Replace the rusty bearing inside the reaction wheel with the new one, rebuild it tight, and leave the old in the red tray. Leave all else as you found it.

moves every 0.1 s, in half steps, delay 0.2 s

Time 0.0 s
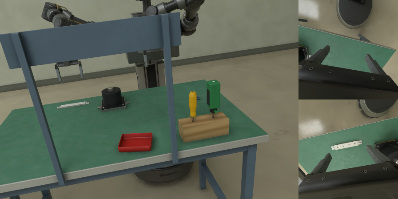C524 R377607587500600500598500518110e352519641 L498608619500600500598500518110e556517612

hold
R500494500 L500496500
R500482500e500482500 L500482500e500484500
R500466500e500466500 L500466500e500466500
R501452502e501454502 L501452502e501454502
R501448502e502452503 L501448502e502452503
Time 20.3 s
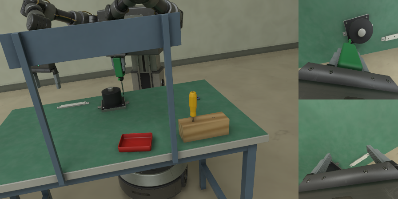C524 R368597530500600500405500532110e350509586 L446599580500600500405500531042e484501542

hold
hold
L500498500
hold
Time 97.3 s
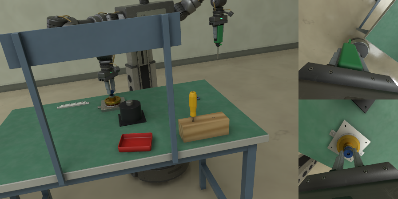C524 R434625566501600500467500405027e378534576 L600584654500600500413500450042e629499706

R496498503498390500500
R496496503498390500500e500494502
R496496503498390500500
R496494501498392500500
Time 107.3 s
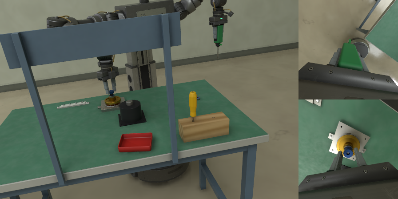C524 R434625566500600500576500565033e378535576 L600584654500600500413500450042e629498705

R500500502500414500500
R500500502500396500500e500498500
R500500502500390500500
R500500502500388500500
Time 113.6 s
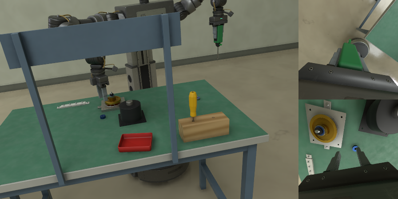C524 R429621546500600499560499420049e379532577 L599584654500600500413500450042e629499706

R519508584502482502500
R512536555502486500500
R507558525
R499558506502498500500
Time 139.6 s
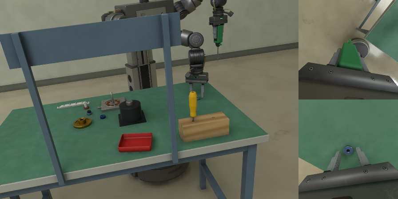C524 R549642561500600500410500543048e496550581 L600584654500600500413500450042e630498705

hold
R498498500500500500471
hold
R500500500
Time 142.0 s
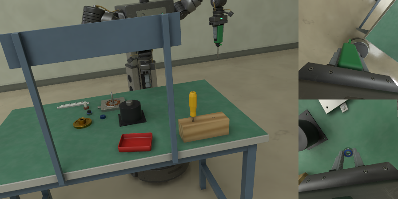C524 R479619564500600499516501599028e424525560 L600584654500600500413500450042e630498705

R387494504500554502500
R387496504500552502500
R389498506500552500500
R391502506500552500500e391518550
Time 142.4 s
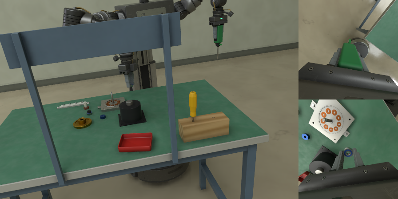C524 R456618565500600500553500585028e399527566 L599584654500600500413500450042e629498705

R399510506500550502500e405518550
R429518503500536502500
R460522501500522500500
R486514499500510500500
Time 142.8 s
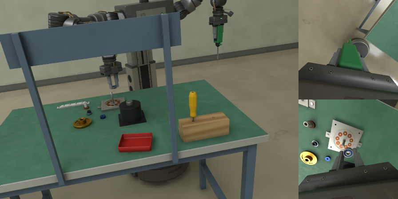C524 R436620566500600500579500562028e380531576 L599584654500600500413500450042e629498705

R496506501
hold
R500500502
hold
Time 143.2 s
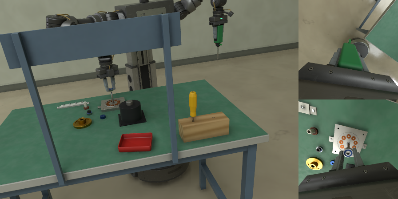C524 R434622566500600500581500558028e378533577 L600584654500600500413500450042e629498705

R500508500
R500518500
R500526500
R500528500
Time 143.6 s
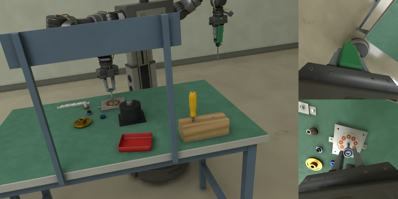C524 R434623566500600500581500558028e378534577 L600584654500600500413500450042e629498705

R500518500
R500506500
hold
hold
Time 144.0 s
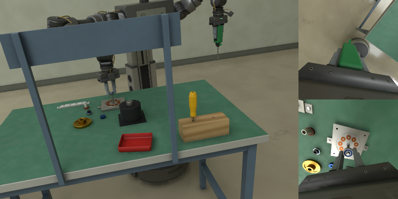C524 R434627566500600499581500558028e379535576 L600584654500600500413500450042e629498705

R498506502502454500500
R498510502500408500500
R498510502500386500500e508496497
R498510502500386502500e507496495
R498510502502384502500e502502498
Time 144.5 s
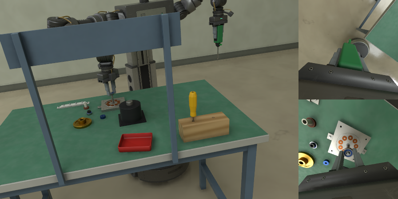C524 R434628566500600499551501586028e379535576 L600584654500600500413500450042e630498705

R498510502500382500500e504502499
R498510500500382500500e500502500
R498510500500384500500e506500497
R498512500500382502500e500508498
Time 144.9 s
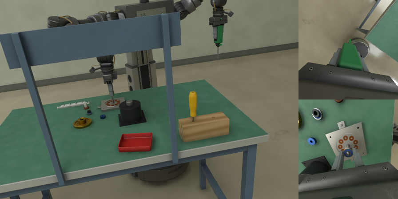C524 R434628566500600499471501596028e379535575 L600584654500600500413500450042e629498705

R498512500500384500500e502504500
R498512500502384500500e500504500
R498512500502384500500e506500497
R498514500500382500500
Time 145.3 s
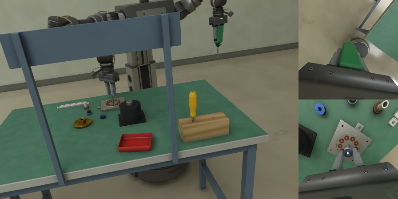C524 R434629566500600499410501543028e379535576 L600584654500600500413500450042e629498705

R498514500500384500500
R498514500500382500500
R498514500500384500500
R500514500500384500500e504500497
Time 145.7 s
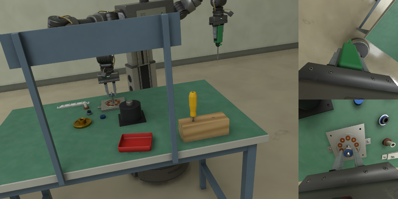C524 R434630566500600500408500462028e380535575 L600584654500600500413500450042e630498705

R500514500500384500500e506496497
R500514500500384500500e508502497
R500514500502384502500e498520498
R500514500502384500500e500520500
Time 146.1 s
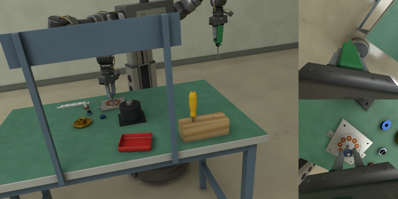C524 R434631566500600499465499406028e380535575 L599584654500600500413500450042e629498705

R500514500502382500500e502508498
R500514500500382500500
R500514502500392500500
R500514502500430500500
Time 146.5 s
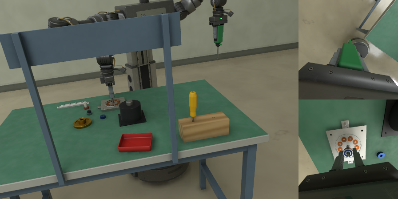C524 R434631566500600500546500411028e380537575 L600584654500600500413500450042e630498705

hold
hold
R500510502502498500500
hold
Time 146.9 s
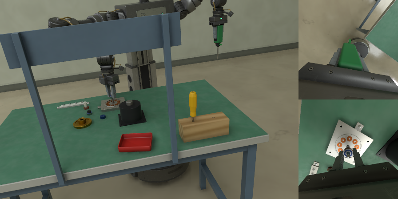C524 R434632566500600499578499437028e380537575 L600584654500600500413500450042e630498705

R500510502502506500500
R500512502502546500500
R500514502502588500500
R500516502502610498500e504506499
R500516502500616498500e500502500
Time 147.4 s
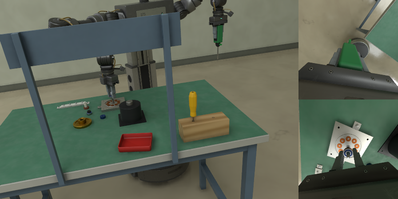C524 R434632566500600499555500417028e380538575 L600584654500600500413500450042e630498705

R500516502500618500500e502508498
R500516502502618500500e502510498
R500516500502616500500e505506495
R500516500502616498500e502508500
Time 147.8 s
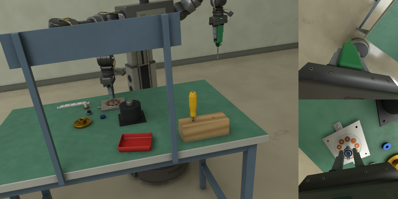C524 R434633566500600499476499403028e380538575 L600584654500600500413500450042e629498705

R500516500500618500500e500508498
R498516500500618500500e504508497
R498516500502616500500
R498516500502616500500
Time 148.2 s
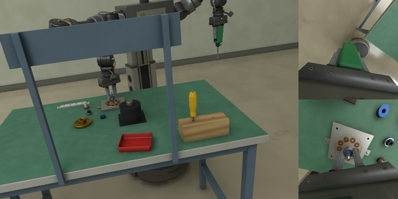C524 R434634566500600499412500453028e380539575 L600584654500600500413500450042e629498705

R498516500500618500500
R498516500500616500500
R498516500500616500500
R498516500502616500500
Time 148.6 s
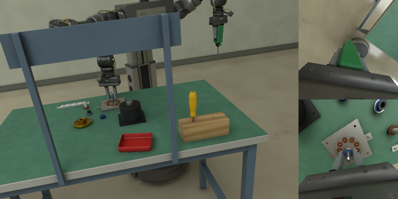C524 R434635566500600499406500533028e380540575 L600584654500600500413500450042e630498705

R498516500502616500500
R498516500502618500500
R498516500500618500500
R498516500500616500500e507494495 Le498500500
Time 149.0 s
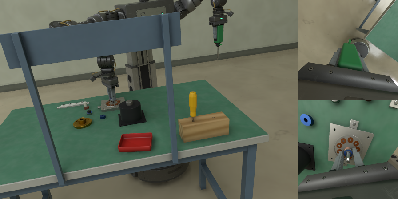C524 R434636566500600500461500592028e380542575 L600584654500600500413500450042e630498705

R498516500502616500500e507492495 Le496500501
R498516500502616500500e504500499
R498516502500618500500e502512498
R498516502500610500500e502508498 Le498498500
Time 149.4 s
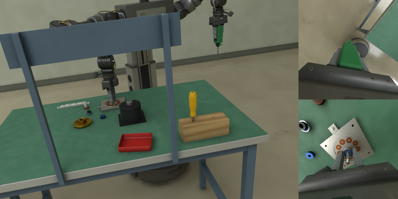C524 R434637566500600500541500591028e380541574 L600584654500600500413500450042e629498705

R498514502502572498500
hold
R498512502502506500500
hold
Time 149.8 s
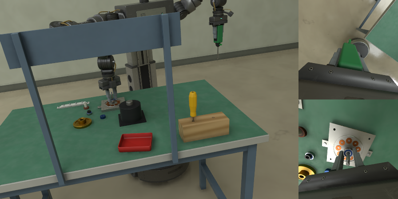C524 R434638566500600499581500559028e380542575 L600584654500600500413500450042e629498705

R498512502502494500500
R498512502502454500500
R498514502500412502500
R498516502500388502500
R498516502500384500500e506500497
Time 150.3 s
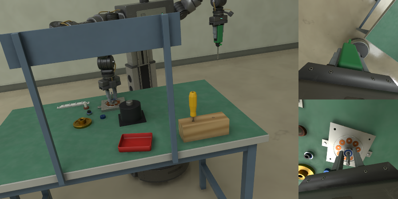C524 R434638566500600500567500574028e380542575 L600584654500600500413500450042e629498705

R498514502502384500500
R498514502502382502500
R498512502500382502500
R498510500500382500500e506502497
